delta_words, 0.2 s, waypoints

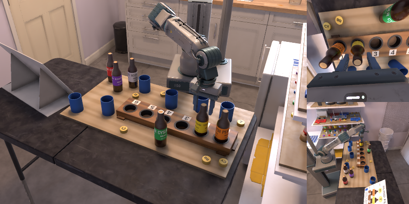R 187 689 916, 0 100 1, -87 0 49, 52. Base. Camera 851, -1 58 81, 100 1 0

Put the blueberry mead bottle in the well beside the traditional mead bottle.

R up 8 tipnear 1 B501500500
